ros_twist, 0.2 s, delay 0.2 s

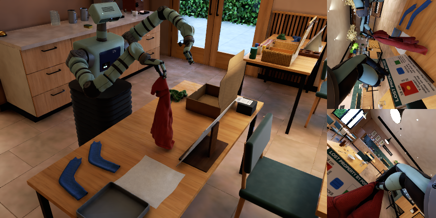R 619 -145 450, 53 0 -85, 85 1 53, 0, tips 11 35 105, 18 43 106, 2 44 105. L 616 144 442, 51 -2 -86, -16 98 -12, 0, tips 11 -42 98, 21 -40 105, 2 -38 104. Base. Camera 1300 -1157 968, -48 72 -50, 82 57 2

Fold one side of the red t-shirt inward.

right_twist: {linear: {x: 0.000, y: 0.000, z: 0.000}, angular: {x: 0.00, y: 0.00, z: 0.00}}
right_gripper: {position: 0.000}
right_thumb: {thumb_x: 0.000, thumb_y: 0.000, thumb_z: 0.000}
right_index: {index_x: 0.000, index_y: 0.000, index_z: 0.000}
right_middle: {middle_x: 0.000, middle_y: 0.000, middle_z: 0.000}
left_twist: {linear: {x: -0.045, y: -0.154, z: -0.172}, angular: {x: -0.71, y: 0.50, z: 0.03}}
left_gripper: {position: 0.000}
left_thumb: {thumb_x: 0.000, thumb_y: 0.000, thumb_z: 0.000}
left_index: {index_x: 0.006, index_y: -0.003, index_z: 0.002}
left_middle: {middle_x: 0.000, middle_y: 0.000, middle_z: 0.000}
cmd_vel: {linear: {x: 0.000, y: 0.000}, angular: {z: 0.00}}
